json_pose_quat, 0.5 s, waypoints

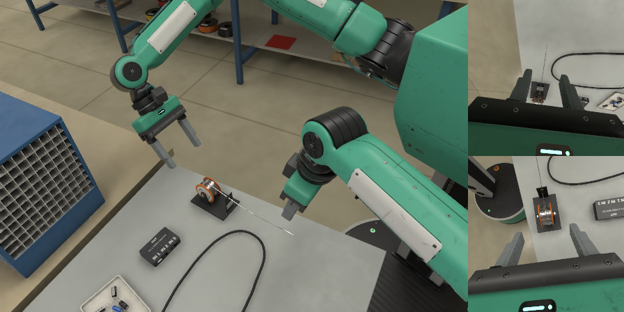R 555 -410 136, -16 55 -82, 96 28 0, 75. L 470 -129 150, 6 -25 -97, 96 28 -1, 45. Camera 783 159 703, -38 -60 -70, -80 60 -7
{"right": {"position": [0.555, -0.410, 0.136], "rotation": [0.241, -0.573, -0.762, -0.180], "gripper": 0.075}, "left": {"position": [0.470, -0.129, 0.150], "rotation": [0.100, 0.593, 0.795, -0.080], "gripper": 0.045}}

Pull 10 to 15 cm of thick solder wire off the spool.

{"right": {"position": [0.556, -0.411, 0.144], "rotation": [0.241, -0.573, -0.763, -0.179]}, "left": {"position": [0.470, -0.129, 0.157], "rotation": [0.100, 0.594, 0.795, -0.081]}}
